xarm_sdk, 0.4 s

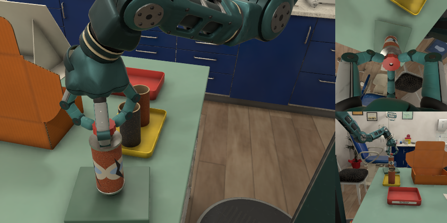R 270 482 1020, 0 0 -100, -94 -35 0, 34, tips 0 -25 136, 23 13 136, -21 12 135. Base. Camera -33 720 1320, 48 -67 -56, -80 -60 4
arm.set_servo_cartesian([270.2, 482.2, 1019.9, 179.8, -0.1, -69.3])
arm.set_gripper_position(196)
arm.move_thumb(0.0, -25.2, 135.6)
arm.move_index(22.5, 13.0, 135.8)
arm.move_middle(-21.4, 12.4, 135.1)
base.move(0.0, 0.0, 0.0)

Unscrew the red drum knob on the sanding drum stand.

arm.set_servo_cartesian([271.1, 481.8, 1020.9, 180.1, -0.1, -33.7])
arm.set_gripper_position(112)
arm.move_thumb(0.0, -24.9, 134.9)
arm.move_index(21.7, 12.3, 135.2)
arm.move_middle(-20.7, 11.8, 134.4)
base.move(-0.1, 0.0, 0.0)
